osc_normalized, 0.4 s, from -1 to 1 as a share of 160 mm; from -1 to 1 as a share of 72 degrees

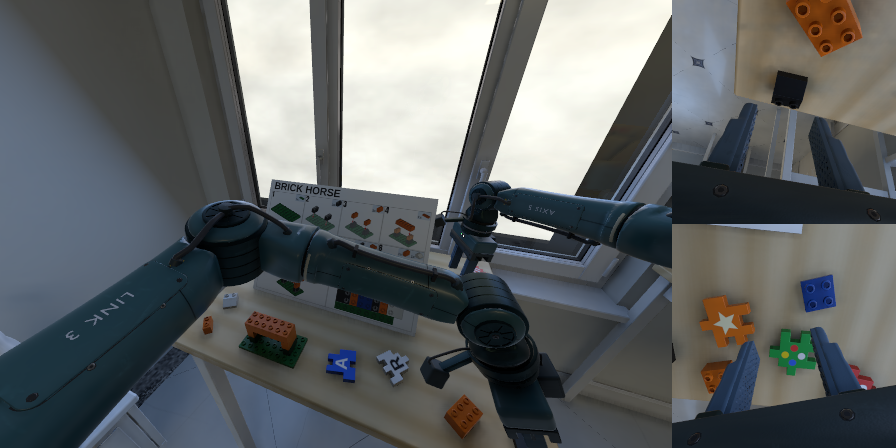R 587 -292 65, 0 6 -100, 100 2 0, 46. L 273 -250 68, -13 -48 -87, 97 -24 -1, 46. Base. Camera 121 4 448, 88 4 -48, 4 -100 0

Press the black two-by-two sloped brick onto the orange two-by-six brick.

[0.207, 0.094, -0.036, -0.036, 0.000, -0.028, 0.17, -0.010, -0.073, -0.030, 0.000, 0.000, 0.000, 0.16, 0.000, 0.000, 0.000]
